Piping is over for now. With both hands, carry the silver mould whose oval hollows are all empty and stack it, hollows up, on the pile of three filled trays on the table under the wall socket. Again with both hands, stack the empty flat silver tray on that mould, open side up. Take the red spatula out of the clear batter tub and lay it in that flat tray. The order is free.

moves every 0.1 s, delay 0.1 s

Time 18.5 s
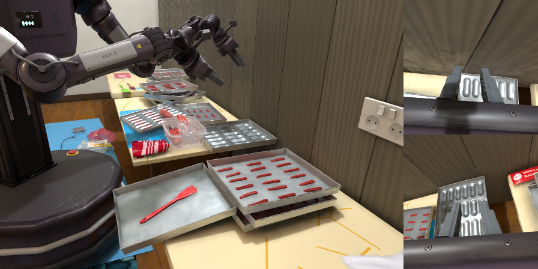C523 R515553489569559543533527410028e412535407 L544552568564576512533487407028e439547536

R499518500e502515503 L499518500e503516500
R499522499e502518502 L499522500e501519501
R500526499e501519502 L500526500e498520503
R500523500e501518503 L500523500e500519503
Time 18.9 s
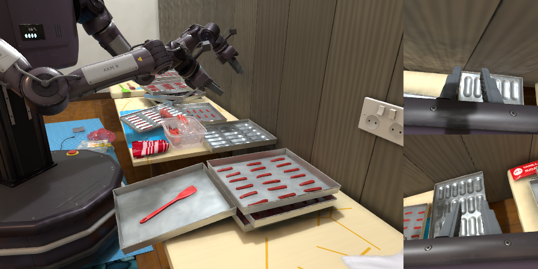C523 R515562489569559543533527410028e412543407 L544561568564576512533487407028e438555536

R499520500e502518503 L499520499e503518501
R499519500e502518502 L499519499e504518500
R499520499e502518502 L499520500e503519499
R499521500e502518502 L500520500e503518500
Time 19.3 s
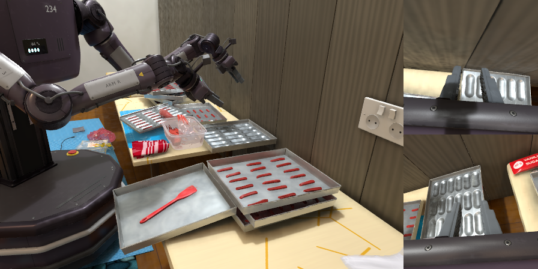C523 R516571489569559543533527410028e412552407 L544571568564576512533487407028e438564537

R499520500e502518502 L500519499e504518500
R499520500e502518503 L499520500e503519500
R499521499e501519503 L499520500e502519500
R499520499e502518503 L499519499e503518500
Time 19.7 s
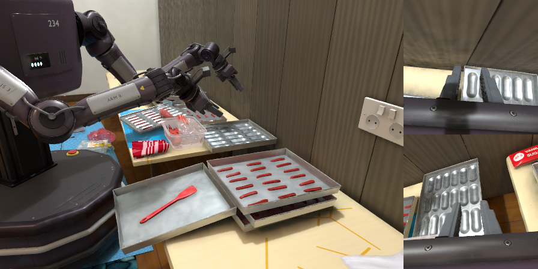C523 R515581489569559543533527410028e412561407 L544580568564576512533487407028e438573537

R499519500e502517502 L500519499e503518500
R500520500e502517502 L500520500e503518500
R500520500e502518502 L499520500e503518500
R499520500e502519502 L499521500e503519500
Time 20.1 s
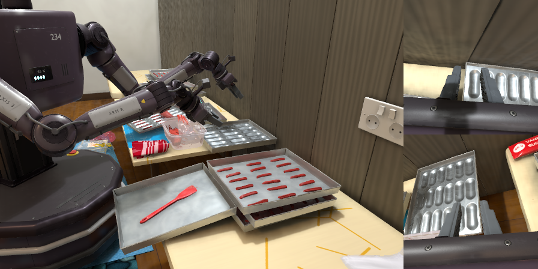C523 R515589489569559543533527410028e412570407 L544588568564576512533487407028e438582537

R499520500e502519502 L500520500e503519499
R499521499e501519502 L500521500e503519499
R499521499e501519502 L499520500e502519500
R500520500e502518502 L499520500e503518500
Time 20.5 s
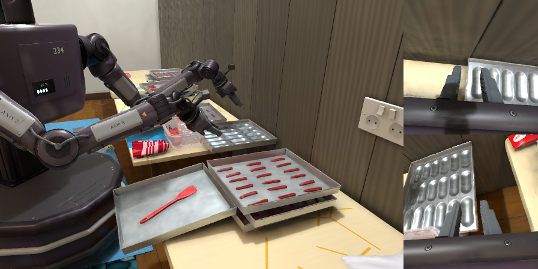C523 R515598489569559543533527410028e412579407 L544597568564576512533487407028e438591537

R500517500e503517503 L499516500e506517498
R499512500e503515503 L500511499e508514496
R499506500e502508502 L500506499e506508497
Le503501500
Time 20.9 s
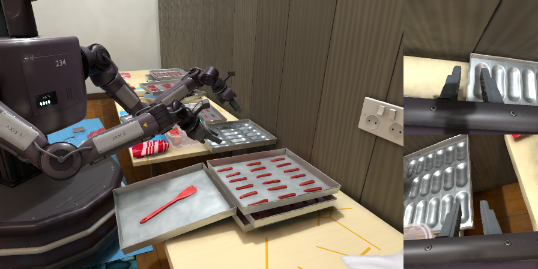C523 R515605489569559543533527410028e412588407 L544604568564576512533487407028e439599536

hold
L499501500
hold
hold
Le501497505
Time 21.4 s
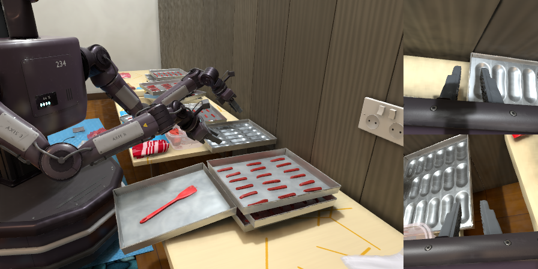C523 R515605489569559543533527410028e412588407 L544605568564576512533487407028e439600536

Le498493518
Le495488529
Le493485533
Le492483534
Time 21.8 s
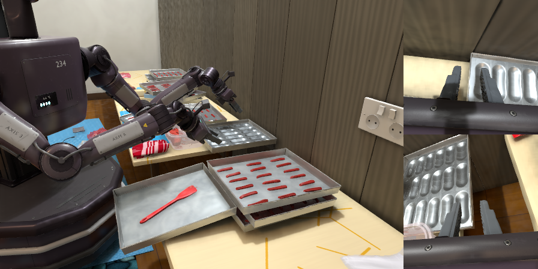C523 R515605489569559543533527410028e412588407 L544605568564576512534487407028e437598544

Le492480534
Le491476534
Le491473533
Le492470531
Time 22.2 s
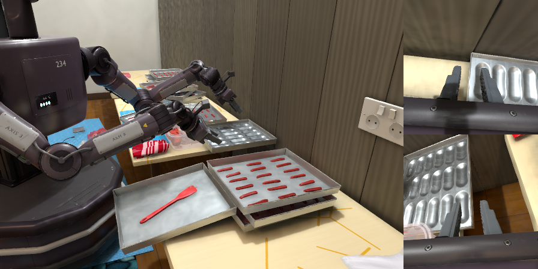C523 R515606489569559543533527410028e412588407 L544605568564576513534487407028e432589559

Le493468529
Le495474521
hold
hold
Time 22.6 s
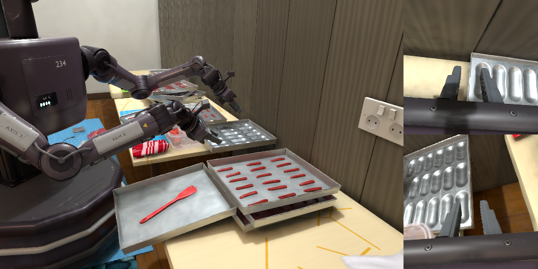C523 R515606489569559543533527410028e412588407 L544605568564576512534487407028e429577571

hold
R500504501 L501504500
R501509503e505494501 L502510500
R502516506e507492500 L503517500
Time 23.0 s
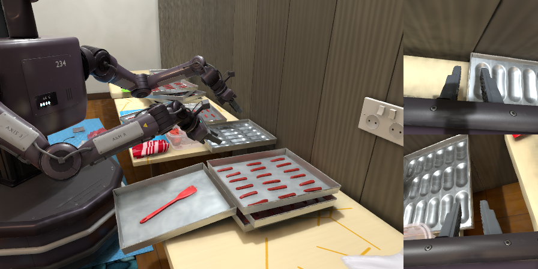C523 R515606489569559543533527410028e412588407 L544605568564576512533487407028e429577571

R502519507e505494503 L504521499
R501519507e505494504 L504520499
R500516506500500500472e506492502 L502516499500500500472
R500511503e504495502 L501512499
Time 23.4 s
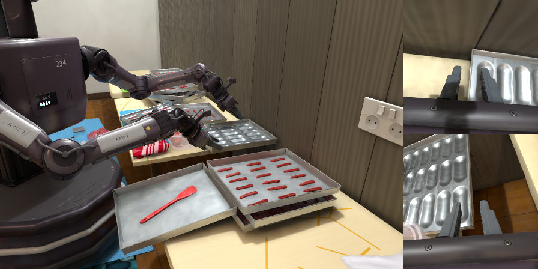C523 R516614492569559543533527410028e414586407 L546613568564576512533487407028e428578570

R500507502e502498503 L500507499
L500502499
hold
hold
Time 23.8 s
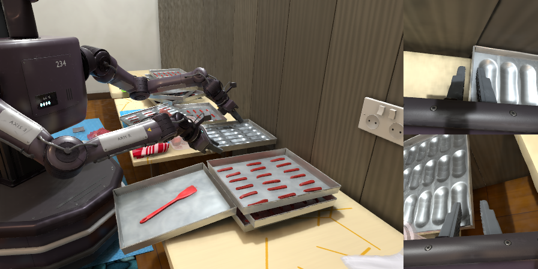C523 R517617493568559542532527409027e415585407 L546617567564576512534487407016e428579570

hold
hold
R499500500
hold
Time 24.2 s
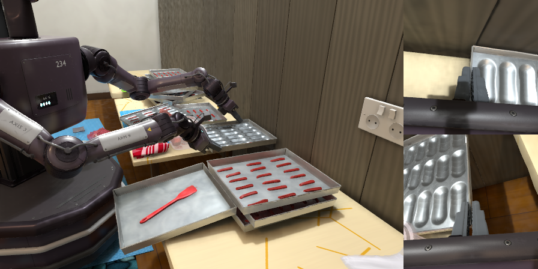C523 R517617493569559542532526409004e415585407 L546617567564576512533487407002e428579570

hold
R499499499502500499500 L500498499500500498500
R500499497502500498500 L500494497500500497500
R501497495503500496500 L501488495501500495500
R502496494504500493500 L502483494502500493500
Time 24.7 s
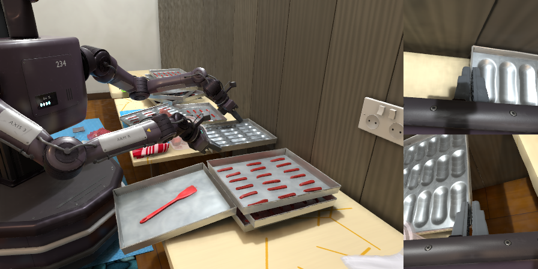C523 R517617492570558542533526409004e414585407 L546616567565575513533487407002e427579570

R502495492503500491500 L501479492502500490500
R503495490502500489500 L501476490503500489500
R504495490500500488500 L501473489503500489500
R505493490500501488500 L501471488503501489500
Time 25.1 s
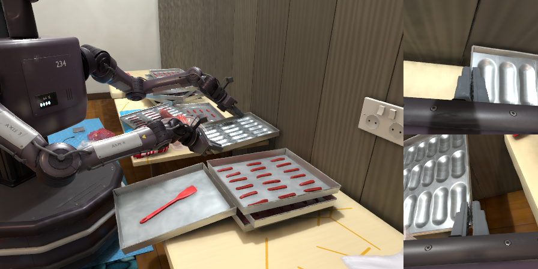C523 R518615489577547544536525410005e412587401 L547607563574565516532487406002e422580571

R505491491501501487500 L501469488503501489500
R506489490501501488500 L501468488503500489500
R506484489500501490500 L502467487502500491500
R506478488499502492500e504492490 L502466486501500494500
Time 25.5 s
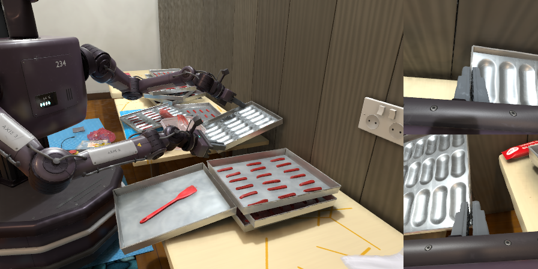C523 R521611485584532543539519410005e411588397 L548594558584551519529488405002e418579573

R505472486498502495500 L503465485
R505468483497502498500 L505467482499501499500e523495494
R502470478498502502500 L507474477499502502500e530493492
R499476474499502505500 L508484471498503505500e535490490
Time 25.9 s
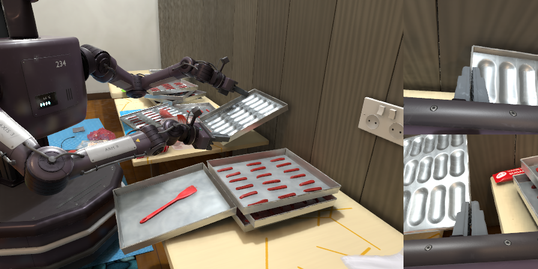C523 R524599478588526540538513408002e412585391 L550578551587546520528488405002e425577572

R496484470498503508500 L509496466498504507500e536485489
R493490467498504510500 L510506463497505509500
R492492464498505512500 L510512459496506511500
R492493461498506513500 L511515456496506512500
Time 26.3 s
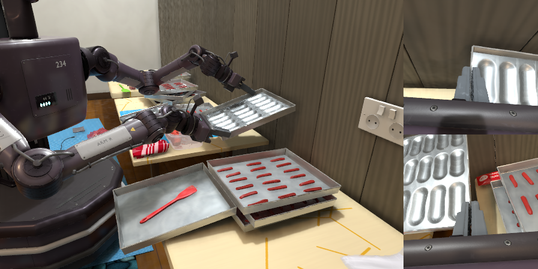C523 R523591467587535535532513406002e411583383 L554576539583554515525488404002e440572567

R492495459498506512500 L511517452497507512500
R493496458498506512500e502495498 L511517450497507512500
R494496458498507510500 L511514449497507510500
R495498459499507507500 L511510449498507507500
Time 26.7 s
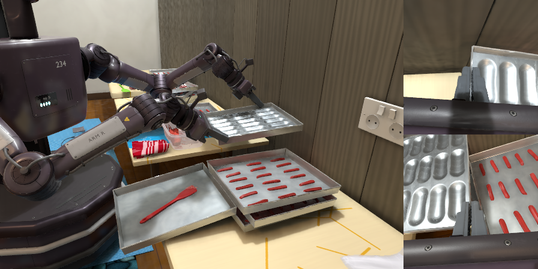C523 R519588447580555524520514403002e410582381 L560584516570571504518487402002e456573550

R496502460500507504500 L511508449498507504500
R497503460500507501500 L512505449499507501500
R497503460500507500500 L512503449499507500500
R497504460500507500500 L511503449499507500500
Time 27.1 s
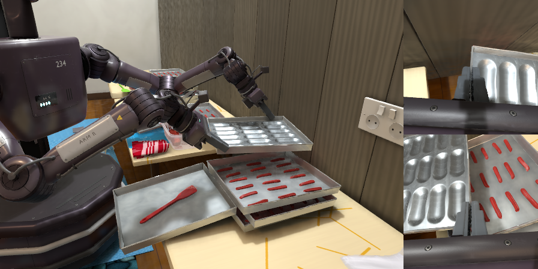C523 R518588429578561515508514401002e407583377 L565588493565576495508487401002e465572535

R497505461500507500500e490499485 L512503449499507500500
R498504461500507499500e491498485 L512503448499507500500
R498505463500506499500e491499487 L511504451499507500500
R499507467500506500500e492499490 L509507456499506500500
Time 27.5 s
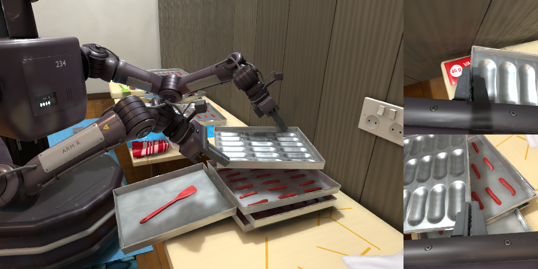C523 R517590411579561507498514401002e402583370 L571590470564576489498487401002e470568522

R499508472500504500500 L507508465498504500500
R500510479500503499500 L504510474498503499500
R500510486 L502509484
R500507493 L501507491499501500500
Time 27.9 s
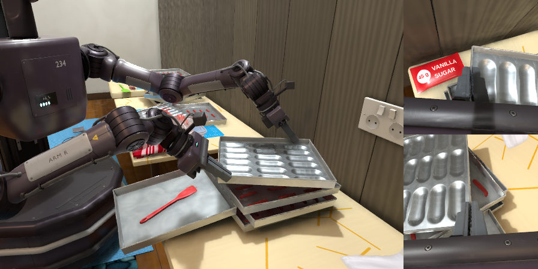C523 R517592400579561502492514401002e398584365 L575593455563576485492487401002e472565512

R500504497 L500504496
hold
hold
hold
